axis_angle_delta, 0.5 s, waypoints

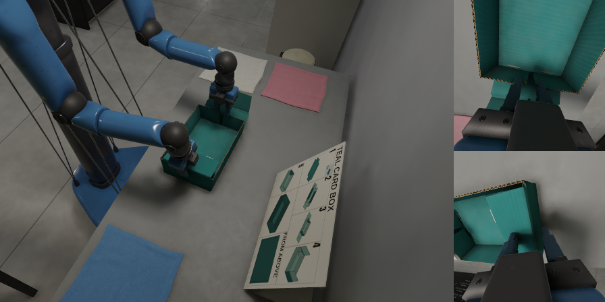R 463 -152 88, 2 25 -97, -7 -97 -25, 50. L 485 130 86, 1 0 -100, -100 7 -1, 33. Base. Camera 721 -658 934, -15 58 -80, 94 33 6

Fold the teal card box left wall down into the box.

right position: 0.1 0.1 -0.2; rotation: -0.62 0.75 0.22 0.2; gripper: 5.0
left position: -0.1 0.0 -0.9; rotation: 0.47 0.88 0.01 0.6; gripper: 2.5
base: 0.0 0.0 0.0
